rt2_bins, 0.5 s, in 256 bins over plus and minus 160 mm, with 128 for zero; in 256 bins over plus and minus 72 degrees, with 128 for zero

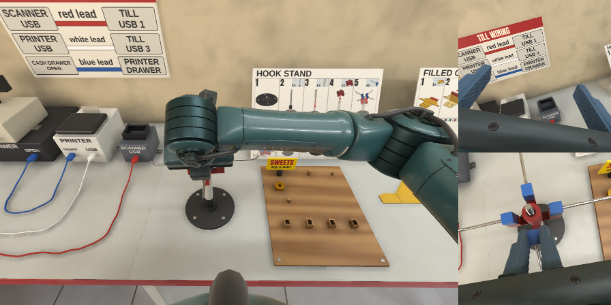R 444 53 208, 53 3 -85, 7 -100 1, 15. L 387 362 446, 98 -18 -7, -19 -88 -44, 110. Base. Head 0 42. Camera 113 0 541, 74 0 -67, 0 -100 0

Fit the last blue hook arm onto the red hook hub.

0 128 128 119 129 128 128 255 128 128 128 128 128 128 0 128 128 128 128 128
